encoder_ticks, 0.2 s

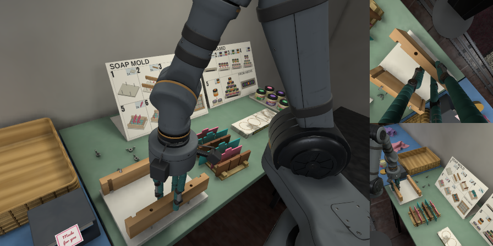R joints 38 -67 19 144 -5 21 -57, 382 15 79, -1 0 -100, -99 16 1, 33. Torso joints 727. Base. Camera 163 255 539, 52 -64 -57, -74 -67 8
2479,1283,2259,3683,1986,2287,1403,33,727,0,0,2048

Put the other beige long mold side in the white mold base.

2532,1219,2328,3663,2007,2227,1424,0,727,0,0,2048
